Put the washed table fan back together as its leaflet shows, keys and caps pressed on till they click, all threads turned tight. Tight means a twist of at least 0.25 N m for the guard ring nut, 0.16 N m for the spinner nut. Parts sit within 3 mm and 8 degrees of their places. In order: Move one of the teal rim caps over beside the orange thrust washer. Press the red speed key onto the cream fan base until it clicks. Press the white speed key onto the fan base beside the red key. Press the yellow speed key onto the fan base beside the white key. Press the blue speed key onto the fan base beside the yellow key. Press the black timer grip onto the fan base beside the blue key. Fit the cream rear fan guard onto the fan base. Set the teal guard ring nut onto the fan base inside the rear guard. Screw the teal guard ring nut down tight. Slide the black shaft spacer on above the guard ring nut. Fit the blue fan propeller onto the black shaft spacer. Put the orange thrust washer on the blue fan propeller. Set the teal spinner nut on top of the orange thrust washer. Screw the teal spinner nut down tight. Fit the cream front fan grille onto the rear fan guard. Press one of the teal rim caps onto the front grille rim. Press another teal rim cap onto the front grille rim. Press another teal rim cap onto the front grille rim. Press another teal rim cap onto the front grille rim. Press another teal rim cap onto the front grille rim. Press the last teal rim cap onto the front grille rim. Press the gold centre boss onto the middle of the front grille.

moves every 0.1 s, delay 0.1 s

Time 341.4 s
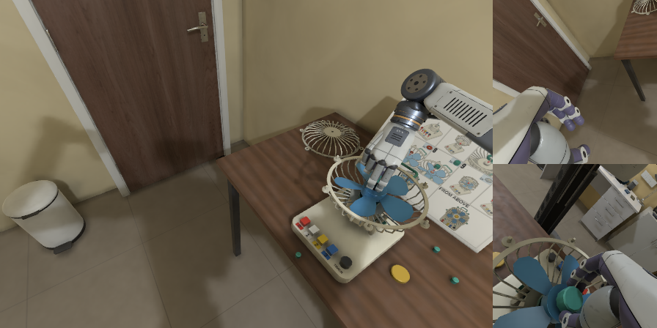C544 R585613349499600500432499426030t514524625i524569625m506568625r490540566l478539559e609561291 L402555305501600500481500402026t515474624i524433626m506433625r490460566l478461559e366552220 E510544

Ri500496500m500501500
Rt501503499i499500500m500499499
Rt500511498i499498500m500497499r500500499
Rt501516497i499496499m500493498r500500497l501501497
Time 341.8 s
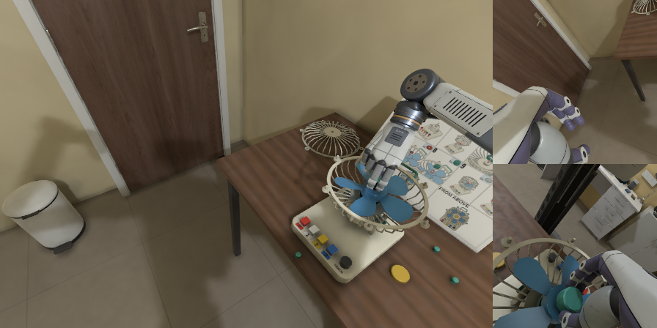C544 R585613349500600500432500427028t515525624i523568626m506568625r490540566l478539559e609561291 L402555305501600500481500402026t515474624i524433626m506433625r490460566l478461559e366552220 E510544

Ri500495498
R499500500t501513497i500494498m500493498r500500497
Rr500500497l501501498
Rl501500498
Rt500513497r500500497l500500498
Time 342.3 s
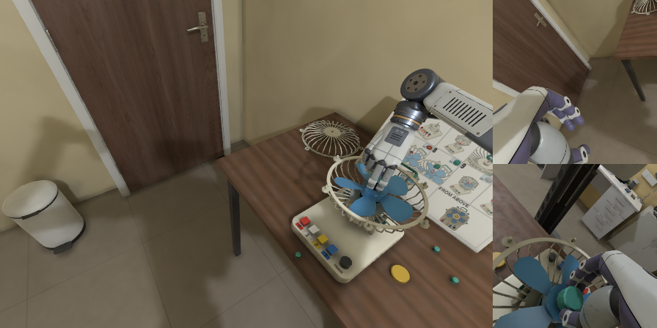C544 R585613349500600500432500427026t515526625i524567625m507567625r490540561l479540555e609561291 L402555305501600500481500402026t515474624i524433626m506433625r490460566l478461559e366552220 E510544

hold
R500500500500512500500r500501497l500500498
R500501500500533500500
R500501499500553500500r500501498l500501498e541505464
R500501499501562500500
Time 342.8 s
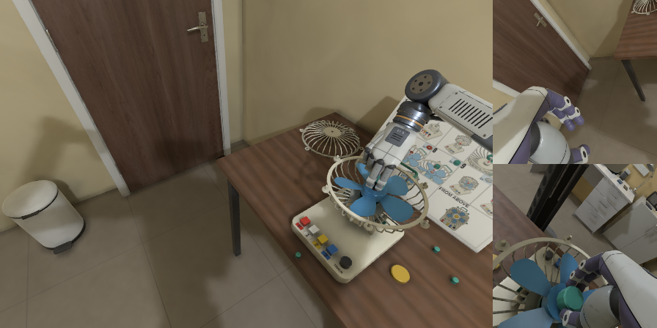C544 R585613349500600500421500438026t515526625i524567625m507567625r490541558l479540553e612562288 L402555305501600500481500402026t515474624i524433626m506433625r490460566l478461559e366552220 E510544

R500501500501563500500t501514496m499492497r500501499
R500501500500563500500t502516496i499494499m499491497l500501499e539497450
R500500501500561501500t502518495i498493499m499490497r500501499
R500500501501557501500r500501499
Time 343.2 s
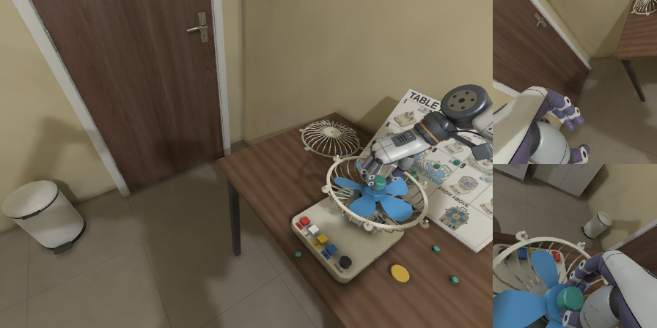C544 R585613349501600499403501524026t514526624i524567625m506567625r490542557l478541551e631562267 L402555305501600500481500402026t515474624i524433626m506433625r490460566l478461559e366552220 E510544

R500501501501553501500i499493498
R500501501501549500500t501512497i499495499m500493498r499501499e513487476
R500501501501546500500t501513497
R500501501500544500500
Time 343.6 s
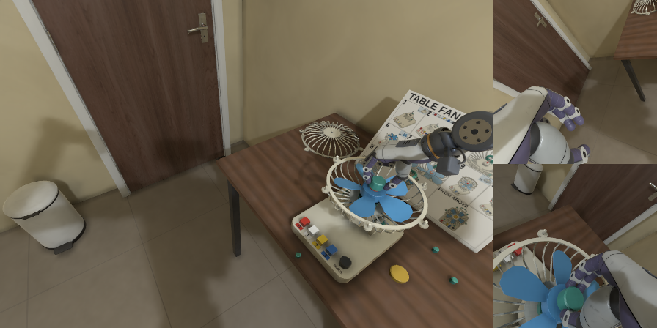C544 R585613349500600500433501574026t515526624i524566625m506567625r490543556l478542551e636559258 L402555305501600500481500402026t515474624i524433626m506433625r490460566l478461559e366552220 E510544

R500501501500545501500t501515496e501504499 Le500499500
R501501501500548500500t501517496i499494498m500492497
R501501501500552500500t501518495i499493498m500491497
R501501501500558500500
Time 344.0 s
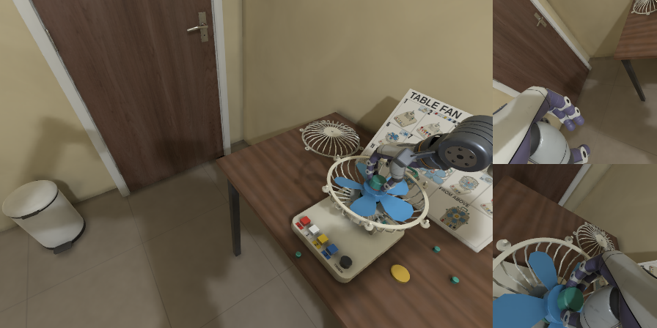C544 R585612349500600500493500600026t514526624i524567625m507567625r489543555l478542551e636558258 L402554305501600500481500402026t515474624i524433626m506433625r490460566l478461559e366551220 E510544

R501501501500562500500m499490496
R501501501500563499500
R501500501500552499500t501509498i500496499m500495498
R501500501500530499500t500501500i500501500m501500500
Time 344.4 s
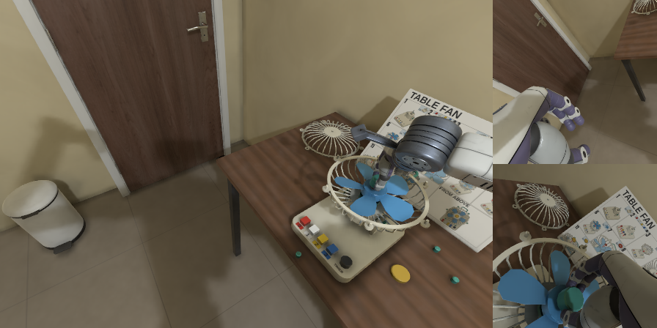C544 R585612349499600500557500582025t514526624i524566625m506567625r489543555l478542551e630560269 L402554305501600500481500402026t515474624i524433626m506433625r490460566l478461559e366551220 E510544

R501500500t500498500i500503500m501503500
Rt501497500i500505500m500505500
Rt501493500i500508500m500508500r500499502l500499501
Rt501493499r500498506l500500503
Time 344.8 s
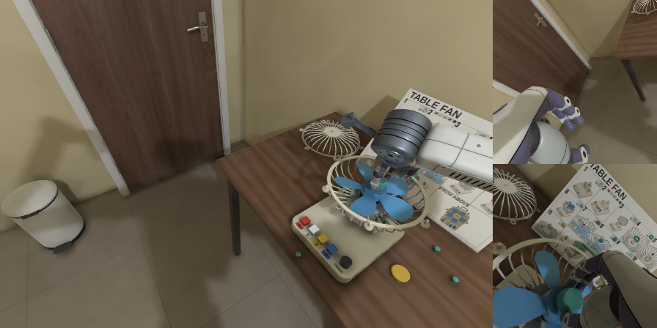C544 R585612349500600500577500564033t514523625i524570625m507571625r489543556l478542551e626560274 L402554305501600500481500402026t515474624i524433626m506433625r490460566l478461559e366551220 E510544

Rt501496500m499503500r500499504l501499503
Rr501497504l501498506
R500500500500488500500t500501500r500499505
R500500500500466500500t500501500l500500503e518495475
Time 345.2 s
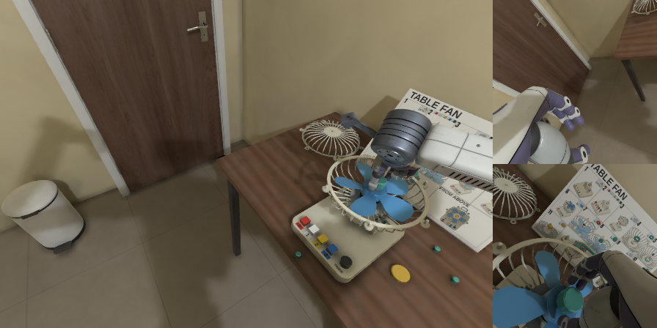C544 R585612349500600500577500564043t515517624i524575625m506576625r490541560l478540555e626560274 L402554305501600500481500402026t515474624i524433626m506433625r490460566l478461559e366551220 E510544

R501500500500447500500r500501503l500500502
R501498499500438501500r500500502
R501498499500440501500e520494464
R500498500500446501500r500500501l501500501
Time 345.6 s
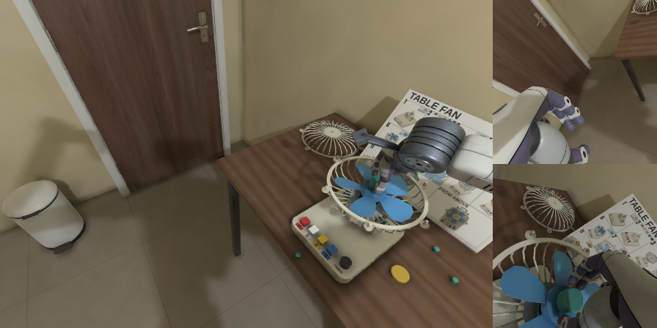C544 R585613349501600499532501595042t515518624i524575625m506575625r490540565l478539559e633560263 L402555305501600500481500402026t515474624i524433626m506433625r490460566l478461559e366552220 E510544

R500499501501451501500e508493484
R500500501501453501500
R501499501501455501500
R500499500500455501500
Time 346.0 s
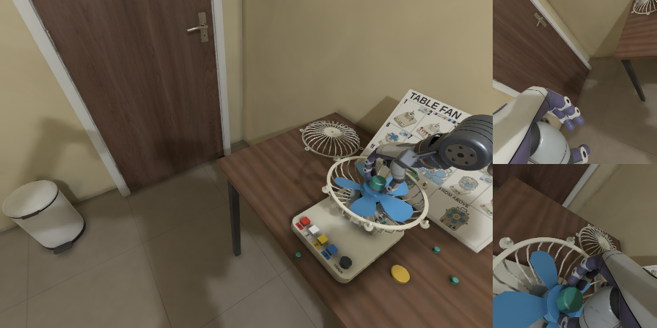C544 R585613349501600499466501594042t515518624i524575625m506575625r490540566l479539560e637558256 L402555305501600500481500402026t515474624i524433626m506433625r490460566l478461559e366552220 E510544

R500500500500453501500e493507514
R500500500500451501500 Le499503502
R500500501500448501500
R499500500500443500500e476507539
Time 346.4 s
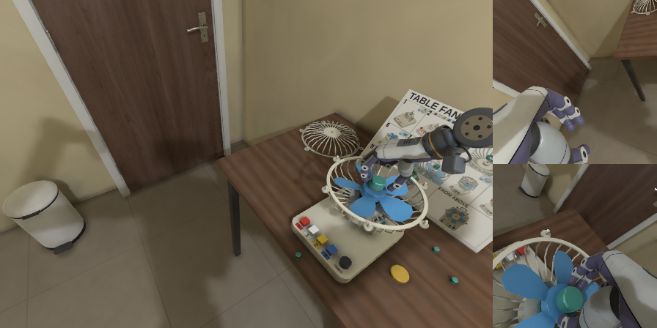C544 R585613349500600500415500552042t515518624i524575625m506575625r490540566l479539560e633561264 L402555305501600500481500402026t515474624i524433626m506433625r490460566l478461559e366552220 E510544

R499500501500438500500
R500501501500436500500
R500502501500436500500e455498550
R500502500500436499500
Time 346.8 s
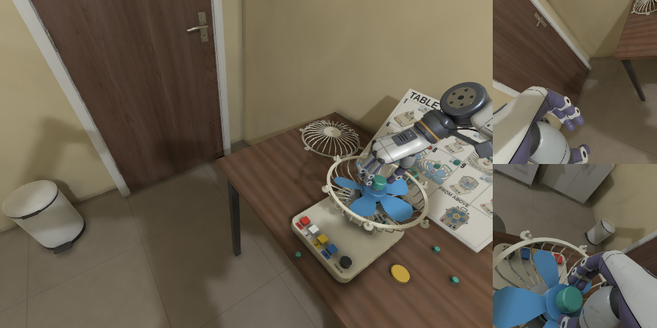C544 R585612349500600500401500486042t515518624i524575625m506575625r490540566l479539560e624562277 L402555305501600500481500402026t515474624i524433626m506433625r490460566l478461559e366552221 E510544

R500499500500446499500t500505500i500495500m500495500
R499499499499468499500
Rt500505500i500495500m500495500
Rt500504500i500495500m500495500
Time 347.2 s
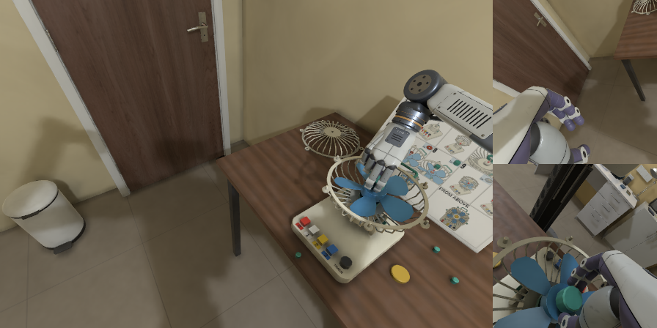C544 R585613349498600500431499428035t515522624i524572625m506572625r490540566l479539560e610561290 L402555305501600500481500402026t515474624i524433626m506433625r490460566l478461559e366552220 E510544

Rt500499500i500495500m500495500
Rt500499500i500495500m500495500
Ri500495500m500498500
Rt501505499i499499499m500499499
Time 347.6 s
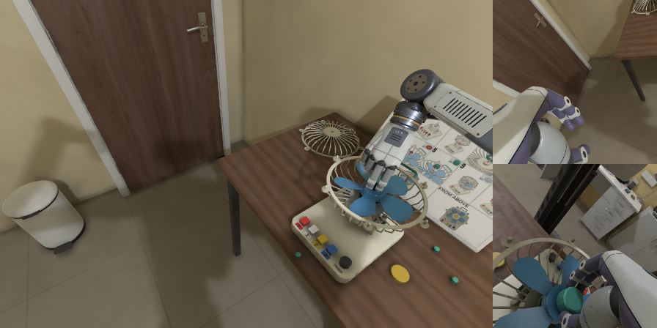C544 R585613349499600500432500427030t515522625i524566626m506566626r490540566l479539560e609561291 L402555305501600500481500402026t515474624i524433626m506433625r490460566l478461559e366552220 E510544

Rt501512498i499497499m500496498r500501498l500500498
Rt501518496i499494498m500493497r500500497
Rt501517496i499492498m500492497r500500497l501500497
R500500500i499490498m500491497r500500497
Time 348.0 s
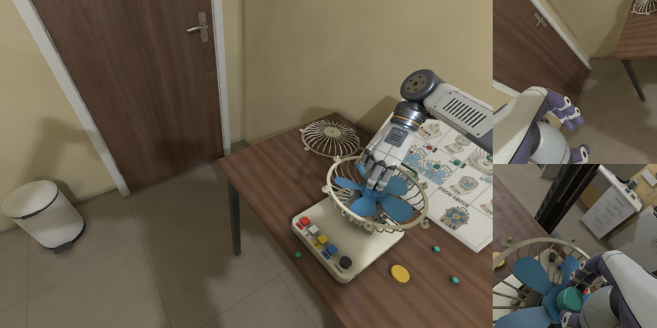C544 R585613349500600500432500427027t515525624i524566625m506566625r490541565l479540558e609561291 L402555305501600500481500402026t515474624i524433626m506433625r490460566l478461559e366552220 E510544

Rt501516496r500500497l501500498
Rr500500497l500500498
Rr500500497l500500498
R500500500500502500500
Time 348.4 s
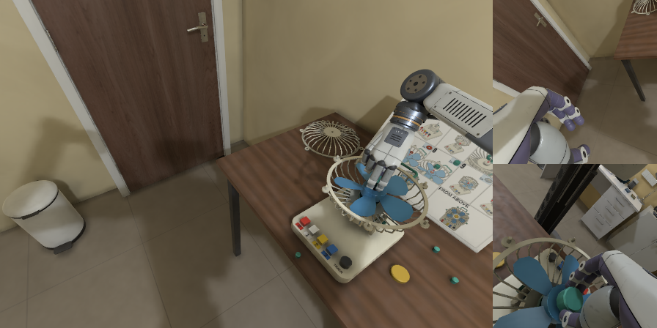C544 R585613349500600500432500427026t515525624i524565626m506566625r490540561l479540555e609561291 L402555305501600500481500402026t515474624i524433626m506433625r490460566l478461559e366552220 E510544

R500500500500520500500r500501497l500501498
R501501500500542500500e532501474
R501501500500558500500
R501501500500563500500i498492497r500501498l500501498
